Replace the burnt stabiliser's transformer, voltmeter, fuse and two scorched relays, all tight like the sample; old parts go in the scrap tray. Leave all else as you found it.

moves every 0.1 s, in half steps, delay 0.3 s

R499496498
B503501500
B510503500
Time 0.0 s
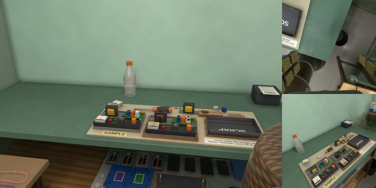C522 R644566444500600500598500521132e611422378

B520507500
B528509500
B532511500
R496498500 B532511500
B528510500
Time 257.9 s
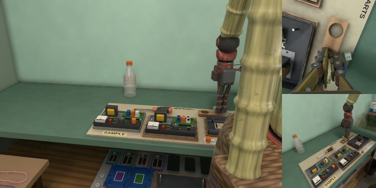C522 R580610489500600499483501599004e579453431

R465450464500496500500
R441464437500492500500
R425478423500490500500
R422482422500490500500
R424484421498490501500
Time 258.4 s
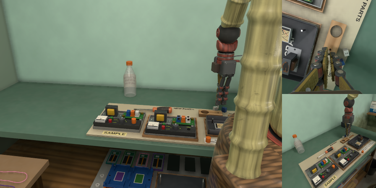C522 R577600486500600501482499598004e577445425

R425484423498490501500
R427484422498490501500
R426486420498490501500
R427492422498490501500
R432500428499492503500
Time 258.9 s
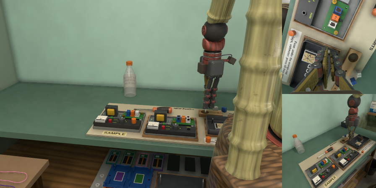C522 R558596467500600501473499596004e567436414

R453516449499494503500
R476526474
R494522492
R501510497
hold
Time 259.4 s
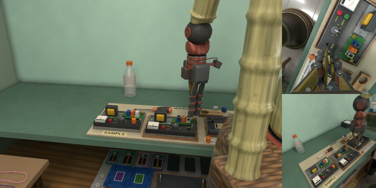C522 R541595449500600501467499594004e557433405

R502498495
hold
hold
hold
hold
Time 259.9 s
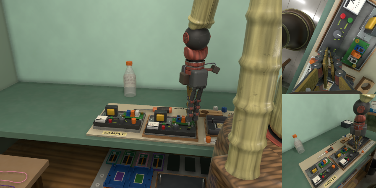C522 R540599448500600500466500594004e556435406

hold
hold
R504496498
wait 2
R504498498
hold
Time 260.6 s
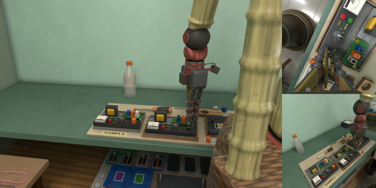C522 R540599448500600500466500594004e556435407

hold
R504504498
R503512496
R501514497
R502508499
R503502501
R504502498
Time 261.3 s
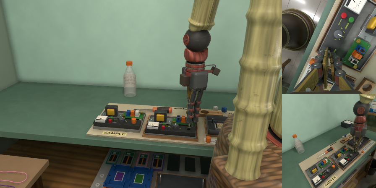C522 R541601448500600500466500594004e556436408

hold
hold
R502498499
hold
hold
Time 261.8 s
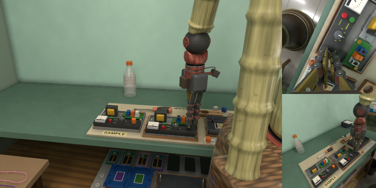C522 R541602448500600500466500594004e555437409

R502504499
R502512499
R504518498
R504516498500500500507
R503508496
hold
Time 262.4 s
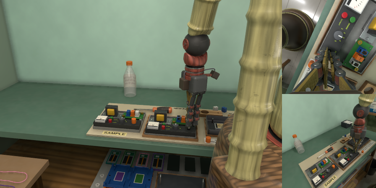C522 R541605448500600500466500594004e555439410

hold
hold
R502498499
hold
hold
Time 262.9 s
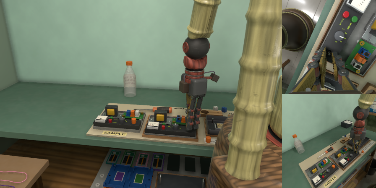C522 R541606448500600500466500594013e554440411

hold
R505476497
R512458492500500500512
R529450482
R543460470
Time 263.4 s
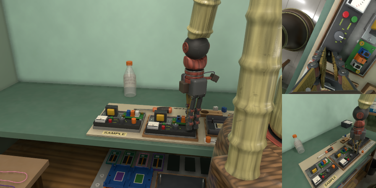C522 R541606448500600500466500594013e554440411

R539472475
R530486483
R532498483
R541504474
R537512476
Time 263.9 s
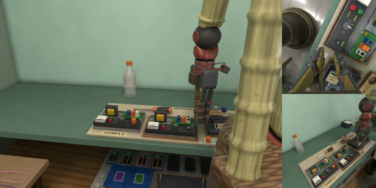C522 R548597443500600500466500594025e560432404

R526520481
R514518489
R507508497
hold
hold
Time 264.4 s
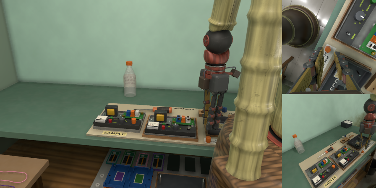C522 R555601439500600500466500594025e564433405

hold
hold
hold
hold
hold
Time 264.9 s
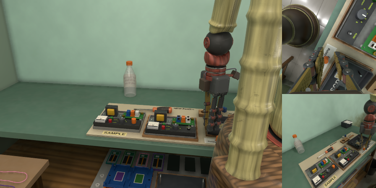C522 R555601439500600500466500594025e564434405

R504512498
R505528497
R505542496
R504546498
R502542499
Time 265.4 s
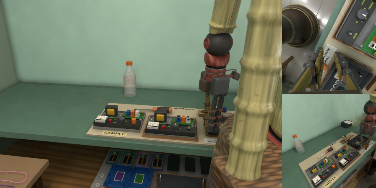C522 R556604439500600500466500594025e563436407

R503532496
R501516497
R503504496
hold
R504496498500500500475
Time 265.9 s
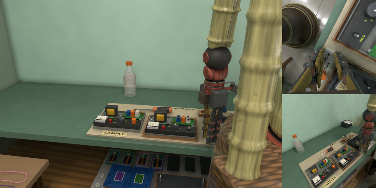C522 R556613439500600500466500594025e562443413

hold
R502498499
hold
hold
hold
